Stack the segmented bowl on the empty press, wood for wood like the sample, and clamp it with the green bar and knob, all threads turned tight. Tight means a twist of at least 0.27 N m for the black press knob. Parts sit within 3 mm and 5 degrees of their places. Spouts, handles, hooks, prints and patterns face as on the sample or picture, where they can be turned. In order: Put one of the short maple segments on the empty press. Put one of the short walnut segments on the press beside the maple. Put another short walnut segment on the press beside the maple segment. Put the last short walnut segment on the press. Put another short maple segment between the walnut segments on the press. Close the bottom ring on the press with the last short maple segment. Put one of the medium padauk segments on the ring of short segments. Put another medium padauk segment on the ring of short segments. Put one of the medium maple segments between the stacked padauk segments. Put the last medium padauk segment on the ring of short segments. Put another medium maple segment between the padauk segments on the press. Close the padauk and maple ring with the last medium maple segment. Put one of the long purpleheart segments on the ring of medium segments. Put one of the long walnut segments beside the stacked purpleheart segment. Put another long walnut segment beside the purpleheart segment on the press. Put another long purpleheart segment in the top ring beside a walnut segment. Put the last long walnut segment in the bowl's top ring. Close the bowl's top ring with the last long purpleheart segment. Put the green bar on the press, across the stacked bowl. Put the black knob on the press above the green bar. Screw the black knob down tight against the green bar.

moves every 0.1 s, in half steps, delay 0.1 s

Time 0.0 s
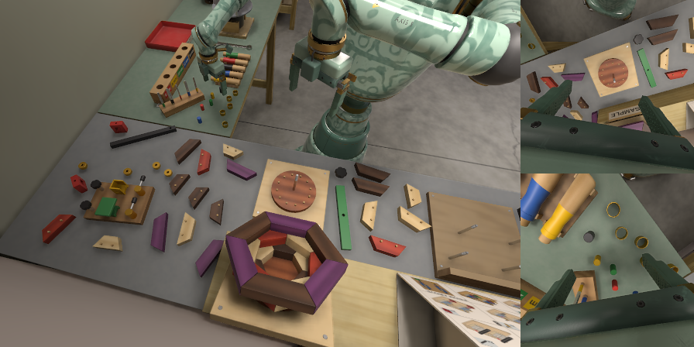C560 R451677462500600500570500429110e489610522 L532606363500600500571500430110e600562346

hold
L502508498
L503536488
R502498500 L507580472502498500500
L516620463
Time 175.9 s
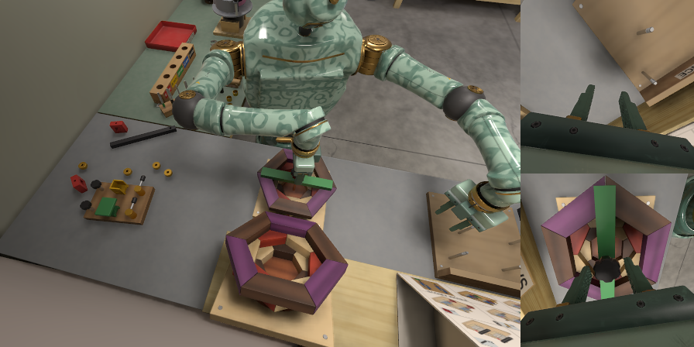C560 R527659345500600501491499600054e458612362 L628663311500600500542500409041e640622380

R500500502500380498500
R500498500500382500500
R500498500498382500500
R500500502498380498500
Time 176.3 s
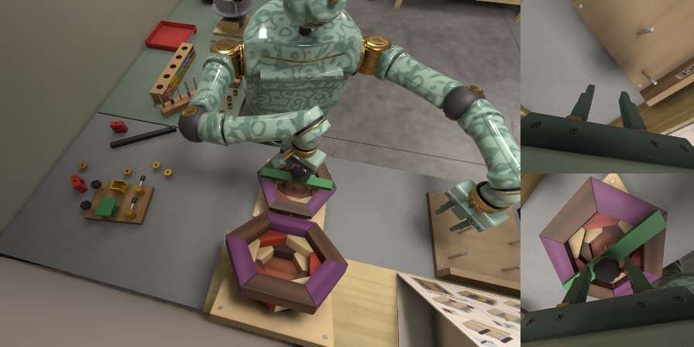C560 R527659345500600501417500556054e459622360 L628663311500600500542500409041e640622380

R500500502500380500500e504516498
R500500502500382500500e500494500
R500498502500380500500e500492500
R500498502500380498500e500502500
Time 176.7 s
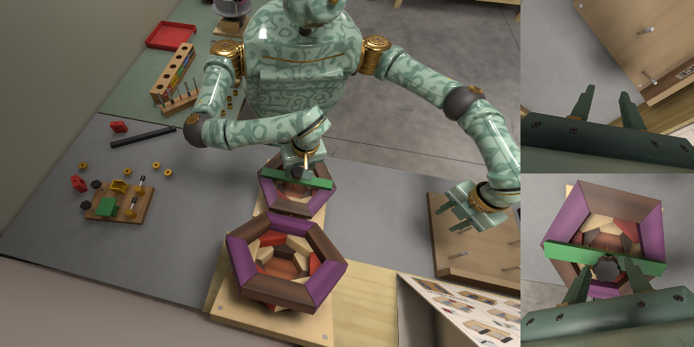C560 R527659345500600501405500470054e460626360 L628663311500600500542500409041e640622380

R500500500500380498500e500502500
R500500500498380498500e500500500
R500498502498380498500e500498500
R500498502500380500500
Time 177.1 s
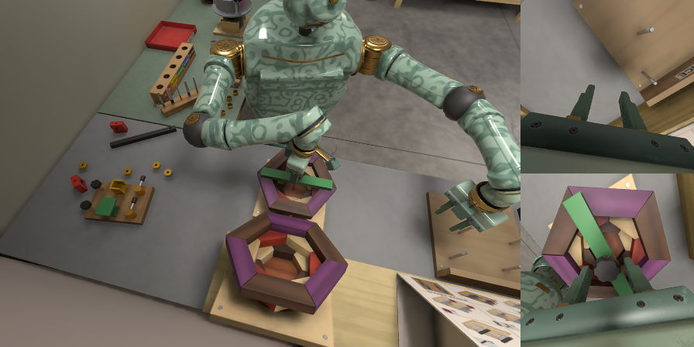C560 R527659345500600500464500407054e460626360 L628663311500600500542500409041e640622380

R500500502500388500479
R500500500500430500500
hold
R500498502500498500500
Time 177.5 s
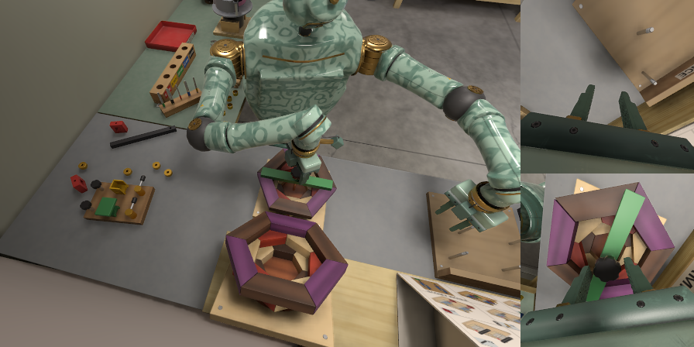C560 R527659345500600500538501407054e462630359 L628663311500600500542500409041e640622380

hold
hold
R500498502500508500500
R500500502500550500493
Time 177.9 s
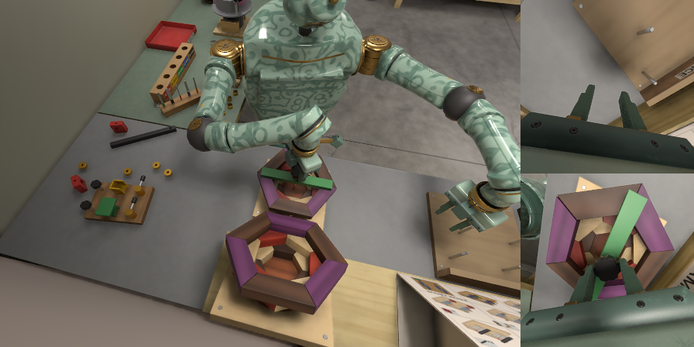C560 R527659345500600501539501408039e462630359 L628663311500600500542500409041e640622380

R500500502500594500504
R500500502500616502500
R500500502500620502500
R500500502500620502500
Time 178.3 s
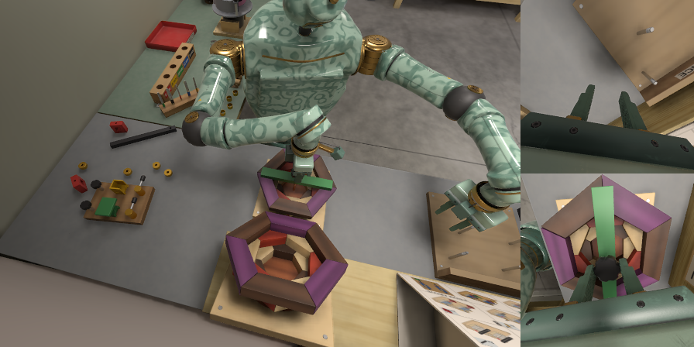C560 R527659345500600500482500402039e460624360 L628663311500600500542500409041e640622380

R500500502500620502500
R500500502502620502500
R500500502502620502500
R500500502502620502500
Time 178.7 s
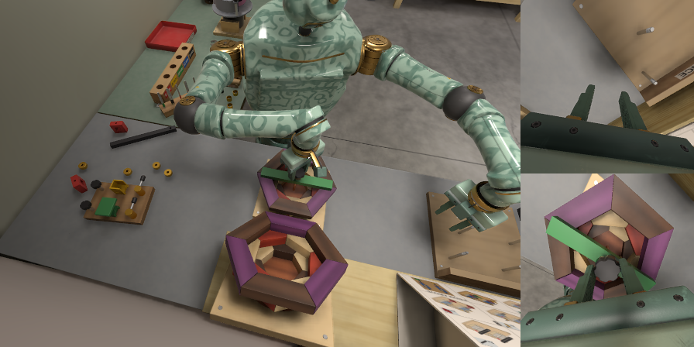C560 R527659345501600500412501453039e458613362 L628663311500600500542500409041e640622380

R500500502502620502500
R498502502502618502500
R498502502502618502500
R498502504502620502500
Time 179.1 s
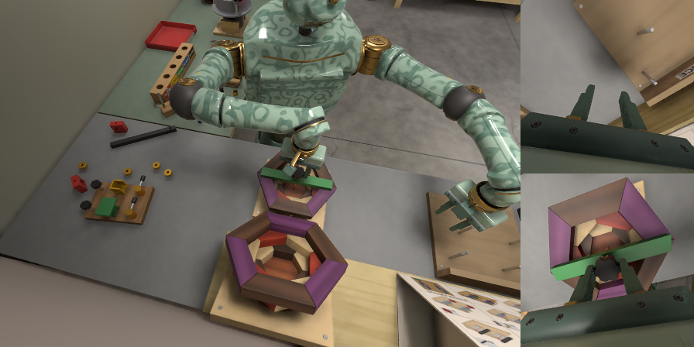C560 R527659345501600499408501540039e458602365 L628663311500600500542500409041e640622380

R498502504504620502500
R498502504504618502500
R498502504504620502500
R498502504504620502500
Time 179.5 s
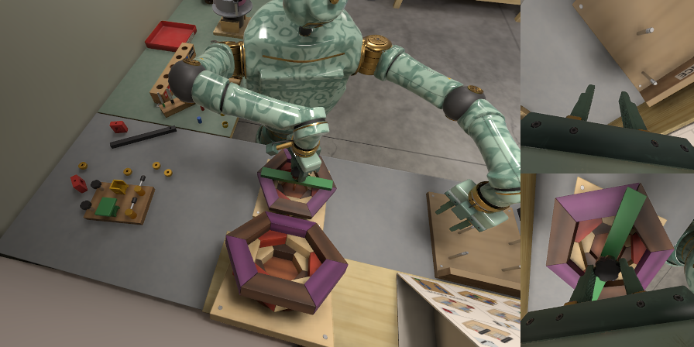C560 R528659345501600499474501597039e460592369 L629663311500600500542500409041e640622380

R498502504504620502500
R498502504504620502500e516480511
R498502504504618502500e502502498
R498502504504618500500e498506496
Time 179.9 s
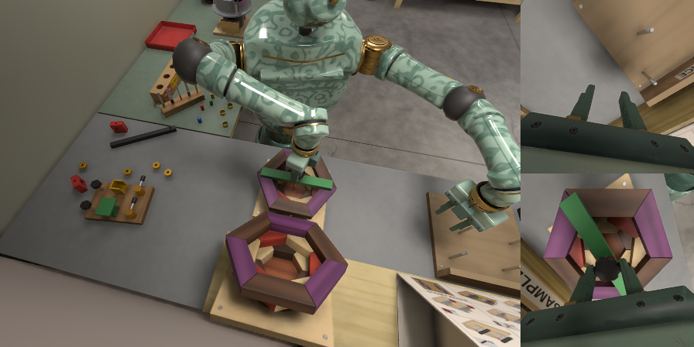C560 R528659345500600499560501580039e464584373 L629663311500600500542500409041e640622380

R498502504502620500500e498504498
R498502504502620500500e500506496
R498502504502618500500e498506496
R498502504502618500500e498506496
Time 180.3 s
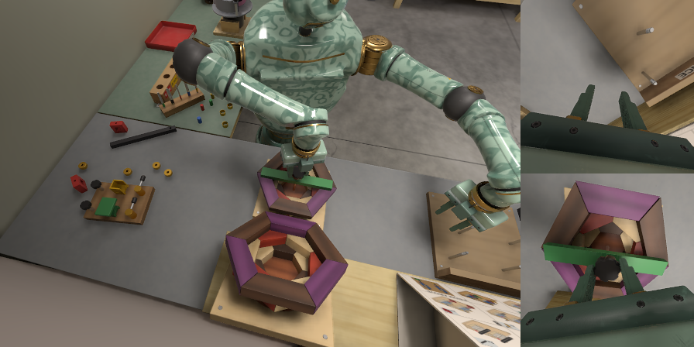C560 R528659344500600499600500503039e464585373 L629663311500600500542500409041e640622380

R498502504502620500500e500502498
R498502504502620502500
R498504504502610502500
R498504504502568502500
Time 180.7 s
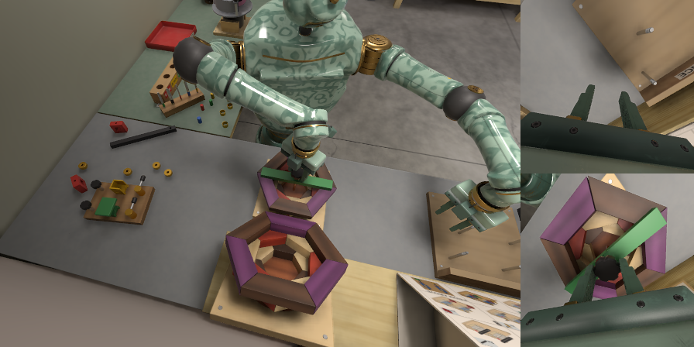C560 R527659345500600500565500424039e465583374 L628663311500600500542500409041e640622380

R498504504502524502500
hold
hold
R498502504502498500515
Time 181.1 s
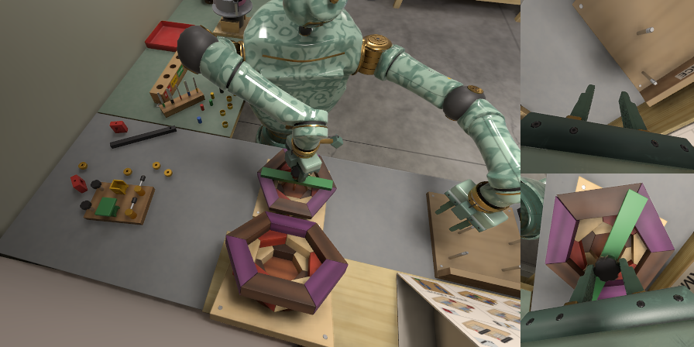C560 R528659344500600500538500408039e467580376 L628663311500600500542500409041e640622380

hold
hold
hold
R500498502500492502500
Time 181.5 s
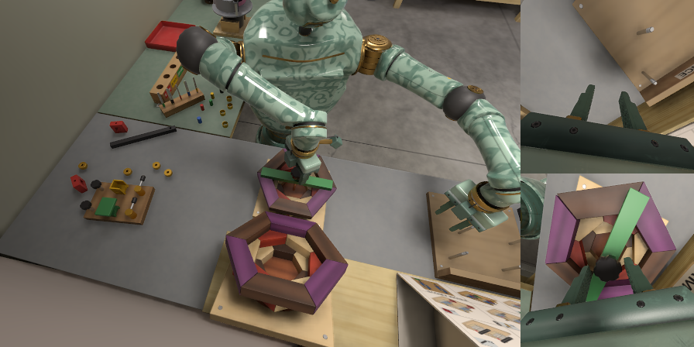C560 R527659345501600500538500408054e467580376 L628663311500600500542500409041e640622380

R500498502500450500500
R500498502500404498500
R500498502500384498500
R500498500500380498500
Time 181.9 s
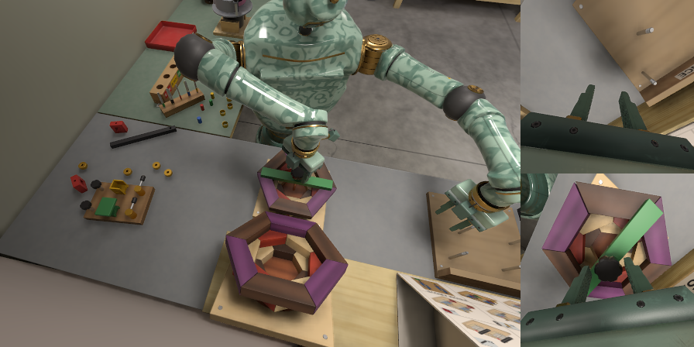C560 R527659345500600500569500428054e464584373 L628663311500600500542500409041e640622380

R502498500500380498500
R500500502500382500500
R500500502500382500500
R500498500500380498500
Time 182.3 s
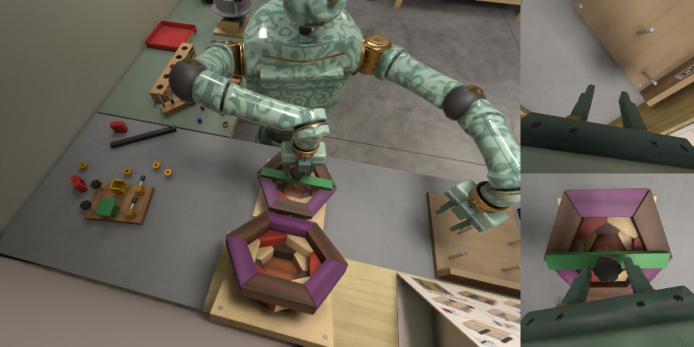C560 R527659345500600500600500509054e460594368 L628663311500600500542500409041e640622380

R500498500500380498500
R500500502500380500500
R500500502500382500500
R500500500500382498500
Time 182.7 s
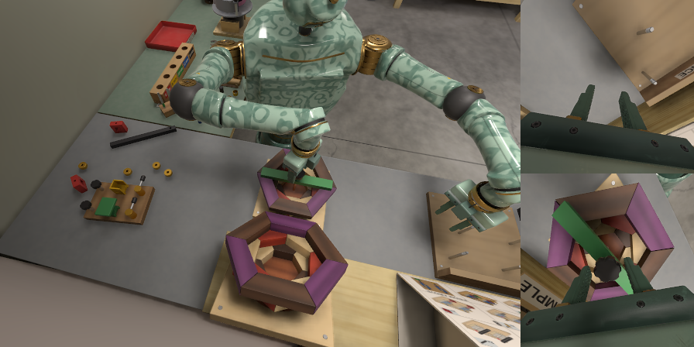C560 R527659345500600500555500584054e458605364 L628663311500600500542500409041e640622380

R500500500500380498500
R500498502498380500500e505552488
R500498502498380500500
R500500502500382500500
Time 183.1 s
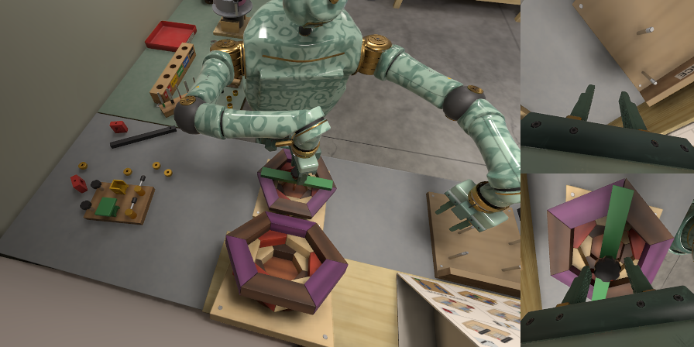C560 R527659345500600500469500595054e458616361 L628663311500600500542500409041e640622380

R500500502500382500500
R500500502500380498500
R500500500500380498500e506526498
R500500500498382500500e502506500
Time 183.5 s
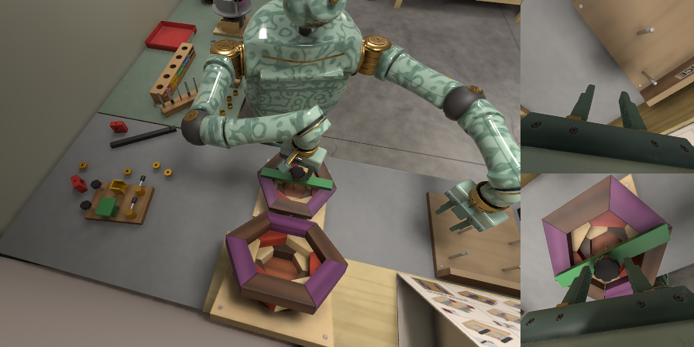C560 R527659345500600501406500535054e460625360 L628663311500600500542500409041e640622380

R500498502498382500500e502498500
R500498502500380500500e500498500
R500498500500380500500e500502500
R500500502500380498500e500502500
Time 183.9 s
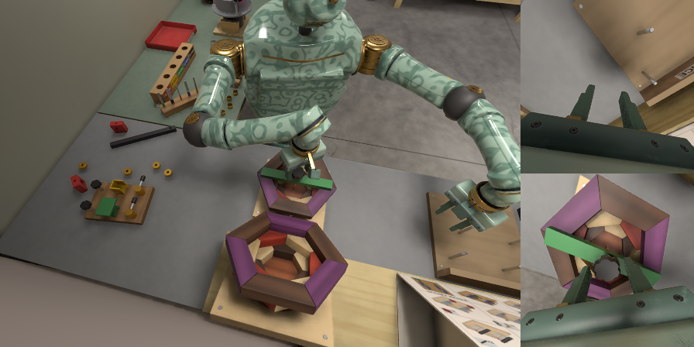C560 R527659345500600500414500449054e460626360 L628663311500600500542500409041e640622380

R500500502500380498500e498500500
R500498502500380500500e500502500
R500498502500380500500
R500498502500388498479
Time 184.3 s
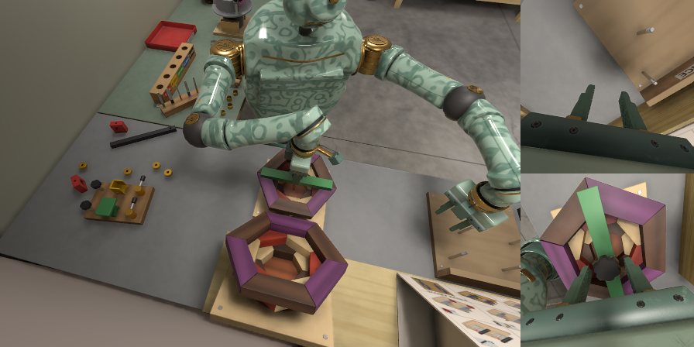C560 R527659345500600501486501401054e460626360 L628663311500600500542500409041e640622380

R500500500500430498500
hold
hold
R500500502498508500493
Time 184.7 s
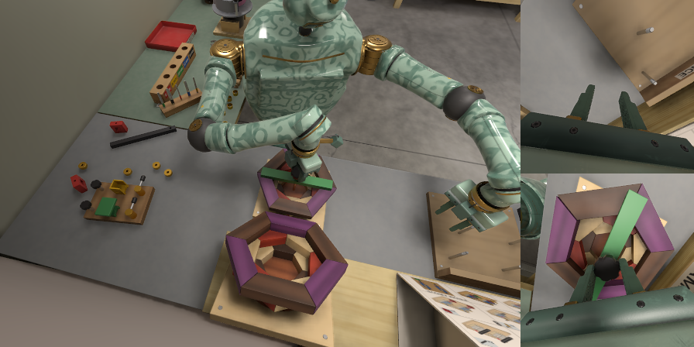C560 R527659345500600501539501408039e462631360 L628663311500600500542500409041e640622380

R500500502500550500504
R500500502500596500500
R500500502500616502500
R500500502500620502500
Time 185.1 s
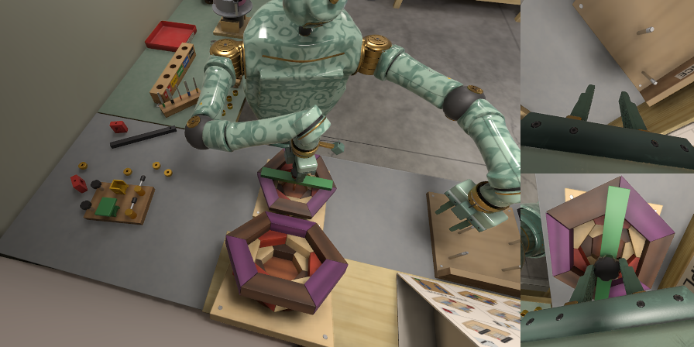C560 R527659345501600501504501400039e460627360 L628663311500600500542500409041e640622380

R500500502500620502500
R500500502500620502500
R500500502502620502500
R500502502502620502500
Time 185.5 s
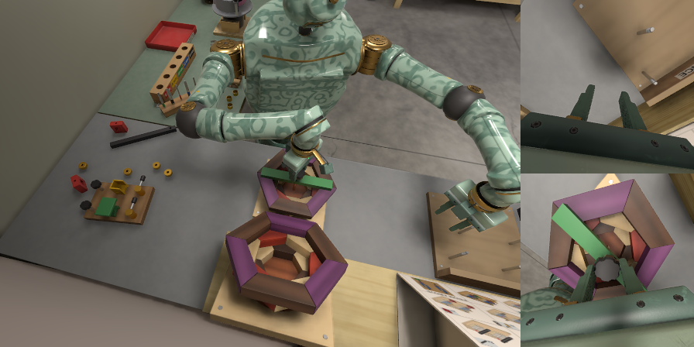C560 R527659345501600500424501435039e458616361 L628663311500600500542500409041e640622380

R500502502502618502500
R500502502502620502500
R498502502502620502500
R498502502504620502500
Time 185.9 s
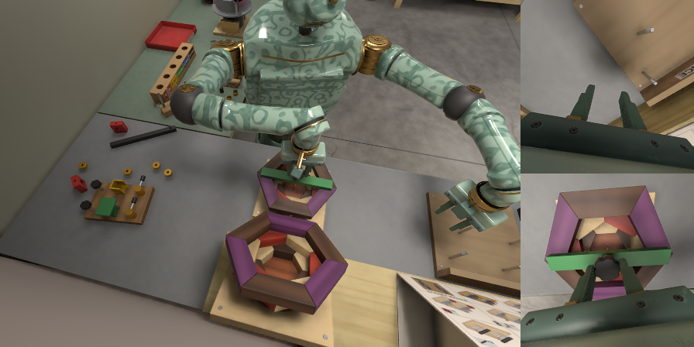C560 R527659345501600499402501519039e457606364 L628663311500600500542500409041e640622380

R498502502504620502500
R498502504504620502500
R498502504504618504500
R498502504504618504500
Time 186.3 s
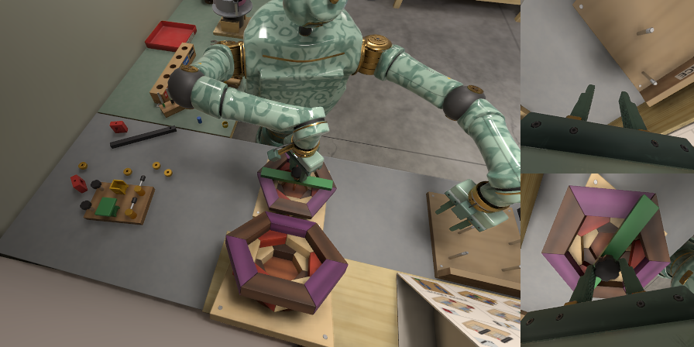C560 R528659345501600499454501589039e459596367 L628663311500600500542500409041e640622380

R498504504504620502500
R498504504504620502500
R498504504504620502500e517476513
R498504504504620502500e506498500
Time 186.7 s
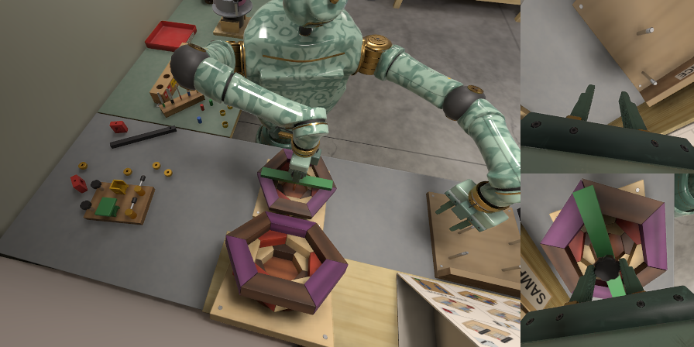C560 R528659345501600498540501592039e463586372 L628663311500600500542500409041e640622380

R498504504504618502500e502506496
R498504504504618500500e498504498
R498504504504618500500e500506496
R498504504502620500500e502502498
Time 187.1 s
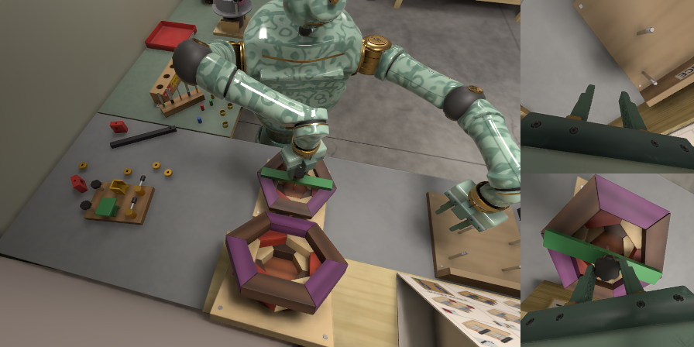C560 R528659344500600499597500526039e464585373 L628663311500600500542500409041e640622380

R498504504502620500500e498504498
R498504504502620500500e498504498
R498504504502618500500e506492504
R498504504502610500500
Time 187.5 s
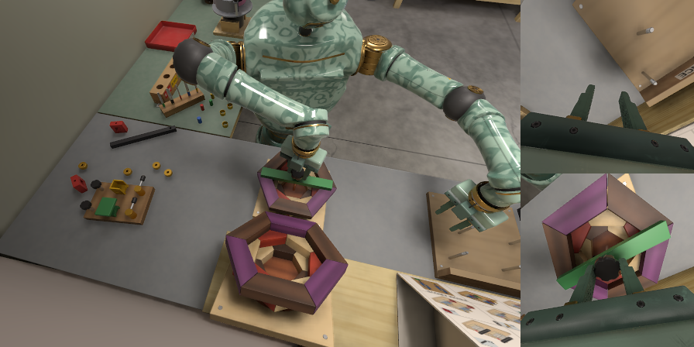C560 R527659344500600500580500440039e464584373 L629663311500600500542500409041e640622380

R498504504502570502500
R498504504502524502500
hold
hold
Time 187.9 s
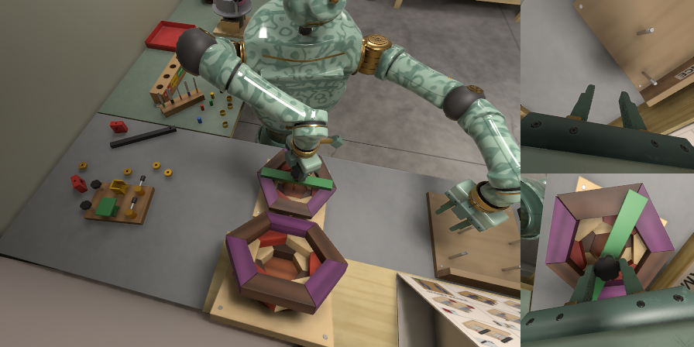C560 R527659344501600500538500408039e467581375 L628663311500600500542500409041e640622380

R498504504502498502515
hold
hold
R500498504500498500500
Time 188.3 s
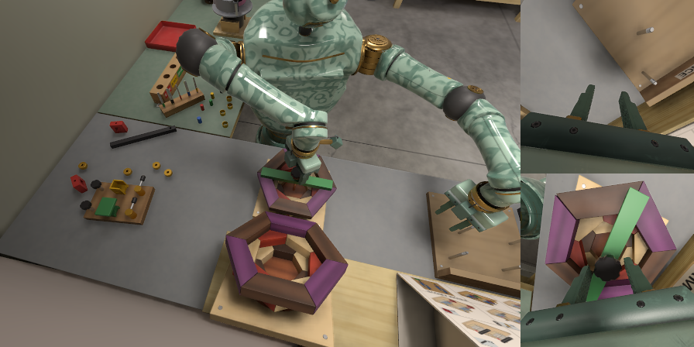C560 R527659345500600500538500407054e467581375 L628663311500600500542500409041e640622380

R502498502500490500500
R502498502500450500500
R500498502500406498500
R498496500500384498500
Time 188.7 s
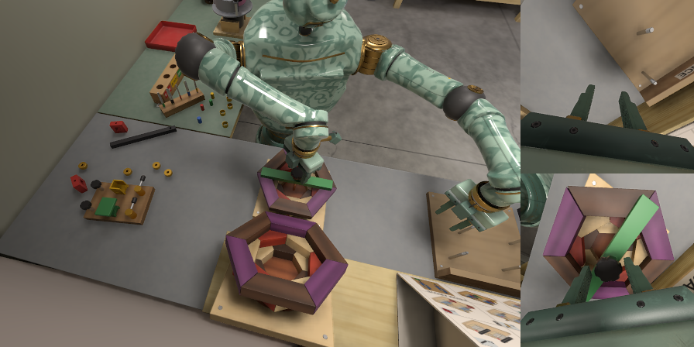C560 R528659345500600500560500420054e466582374 L628663311500600500542500409041e640622380

R500498500500380498500
R502498500500380498500
R500500500500380500500
R500500502500380500500
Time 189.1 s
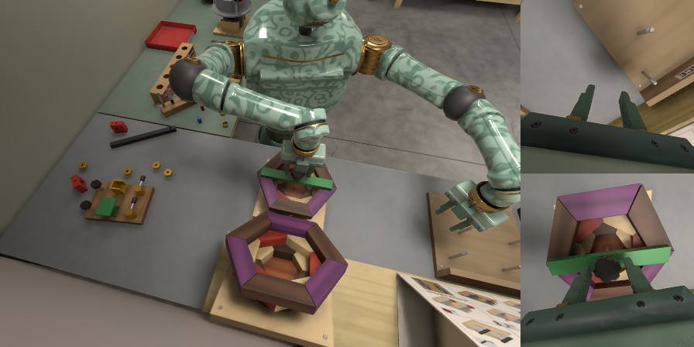C560 R527659345500600500600500497054e460593368 L628663311500600500542500409041e640622380

R500500502500382498500
R500498502500382498500
R500498500500380500500
R500500500500380500500
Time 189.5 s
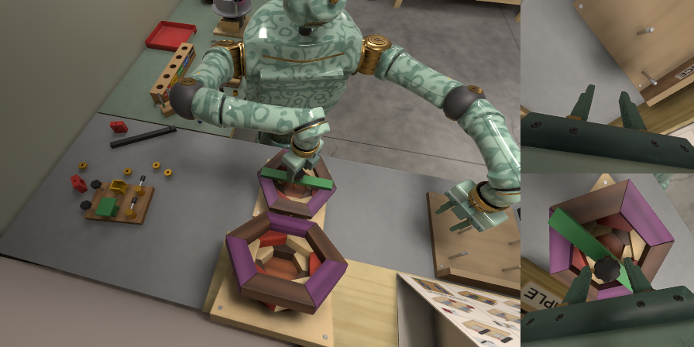C560 R527659345500600500573499569054e458603364 L628663311500600500542500409041e640622380

R500500502500380498500
R500500502500382498500
R500498500498382500500e507554488
R500498500498382500500
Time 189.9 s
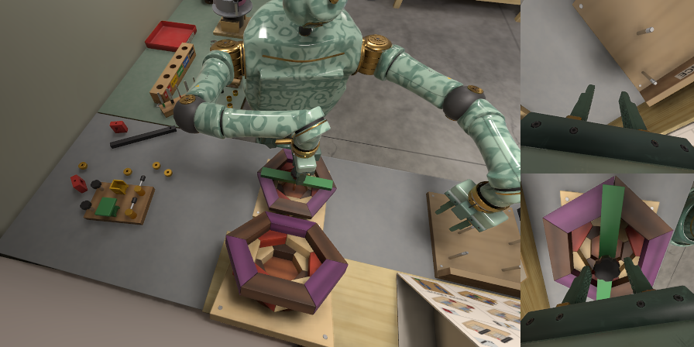C560 R527659345500600501480499598054e458613362 L628663311500600500542500409041e640622380

R500500502500380500500
R500500502500380500500
R500500502500380498500
R500500502500382498500e504520498
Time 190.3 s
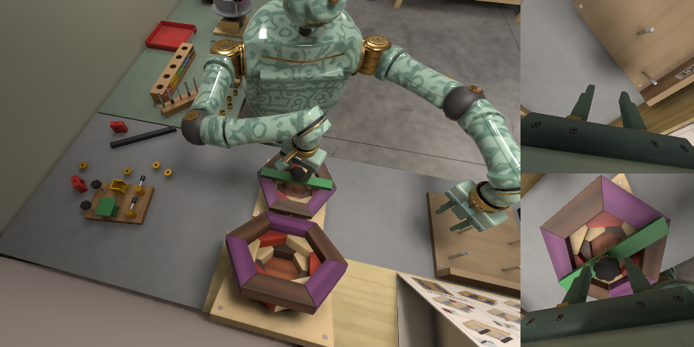C560 R527659345500600501411500546054e460624360 L628663311500600500542500409041e640622380

R500500500498382500500e500502500
R500498500498380500500e500494500
R500498502500380500500e500500500
R500498502500380498500e500502500
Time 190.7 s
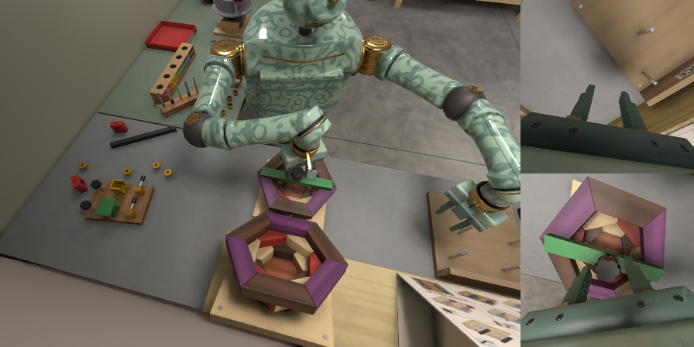C560 R527659345500600500409500459054e460626360 L628663311500600500542500409041e640622380

R500500502500380498500e500500500
R500500502500380498500e500496500
R500498502498380500500e500500500
R498498500498380500500e502510500
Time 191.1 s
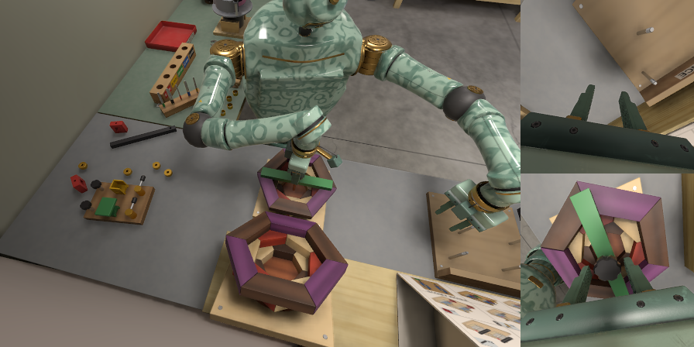C560 R527659345500600501475501403054e460626360 L628663311500600500542500409041e640622380

R500500502500388498479
R500500500500432498500
R500500502500476500500
R500500502500496500500
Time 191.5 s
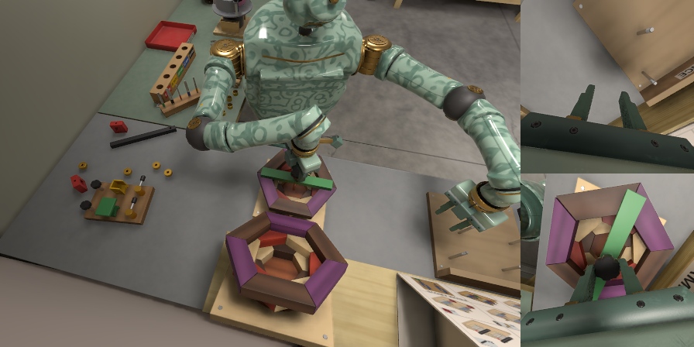C560 R527659345500600500538500408038e461630360 L628663311500600500542500409041e640622380

R500500502500508500494
R500500502500546500500
R500500502500588502500
R500500502502608502500
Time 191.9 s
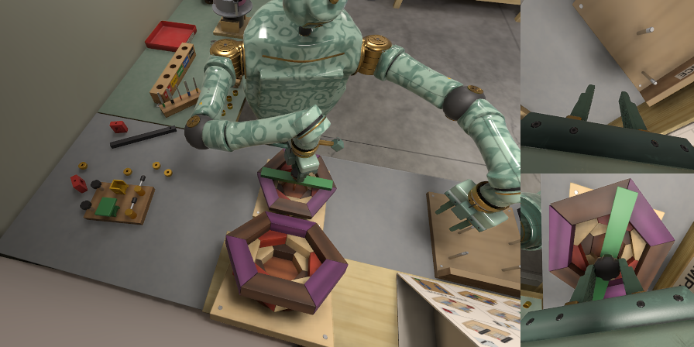C560 R527659345500600500525500403038e461628360 L628663311500600500542500409041e640622380

R500500502502612502500
R500500502502612502500
R500500502502612502500
R500500502502612502500
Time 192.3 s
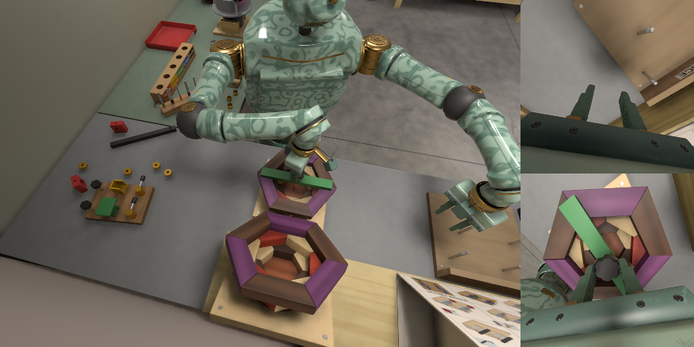C560 R527659345501600500438500422038e458618361 L628663311500600500542500409041e640622380

R500502502502610502500
R500502502502610502500
R500502502502612502500
R500502502504612502500
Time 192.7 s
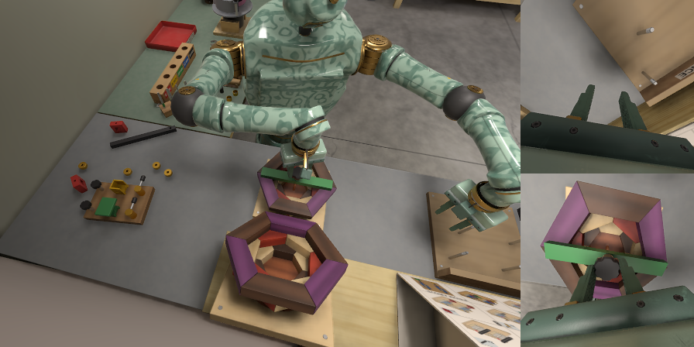C560 R527659345500600499400500493038e457608363 L628663311500600500542500409041e640622380

R500502502504610500500
R498502502502610502500
R498502502502612502500
R498502502502612502500
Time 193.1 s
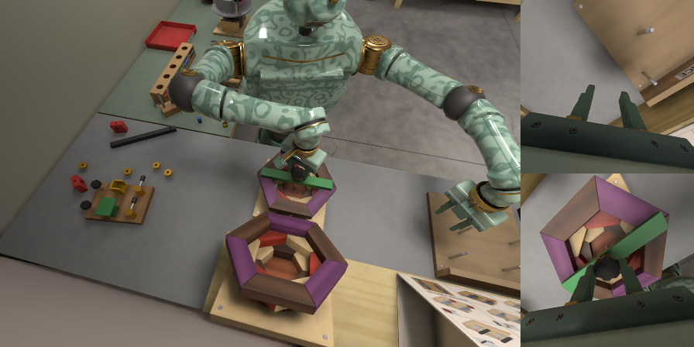C560 R528659345500600500428501569038e459599366 L628663311500600500542500409041e640622380

R498502504502610502500
R498504504502610502500
R498504504502612502500e523452525
R498504504502612502500e519468517
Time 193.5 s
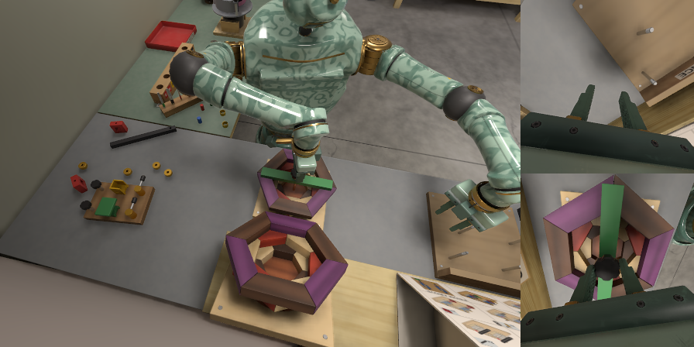C560 R528659345501600499503501600038e461590370 L628663311500600500542500409041e640622380

R498504504502602502500e504496502
R498504504502564502500
hold
hold
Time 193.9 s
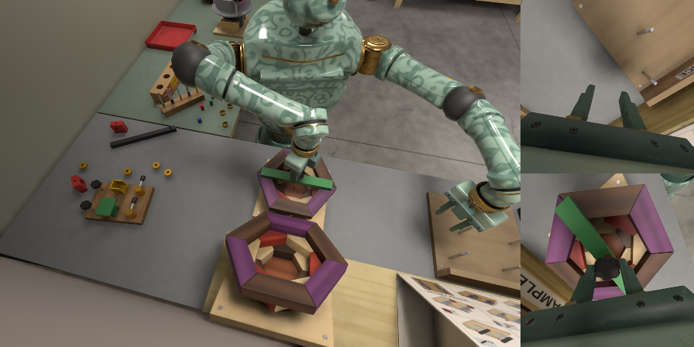C560 R528659344501600499560500580038e463585372 L628663311500600500542500409041e640622380

hold
R498502504504546502500e502500500
R498502504502592502500e502502498
R498502504502610502500e502502498
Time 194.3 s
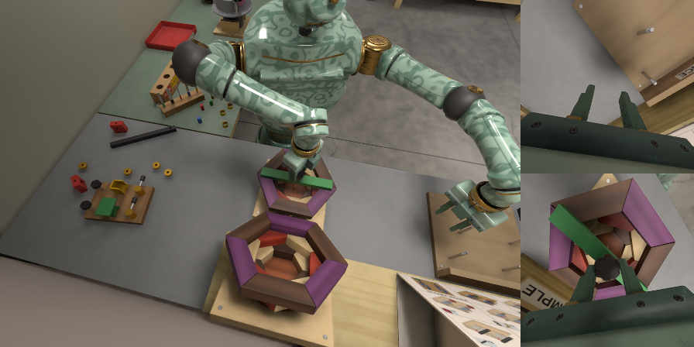C560 R528659344501600499577500564038e463585372 L628663311500600500542500409041e640622380

R498502504502610502500e502500500
R498502504502612502500e498504498
R498502506502612502500e500500500
R498502506502612502500e502502498
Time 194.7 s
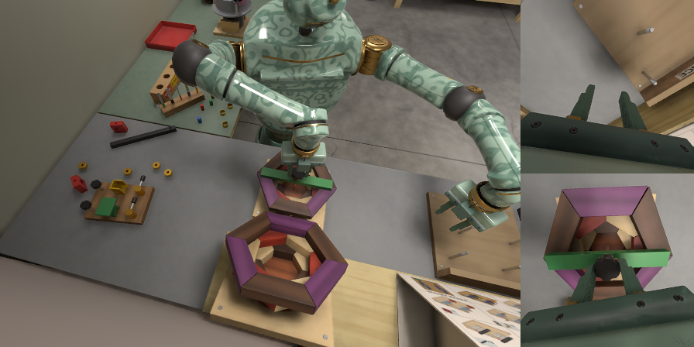C560 R527659344500600499599500485038e464585373 L628663311500600500542500409041e640622380

R498502506502612502500e504494504
R498502506502610502500
R498502506502604502500
R498502504502566502500
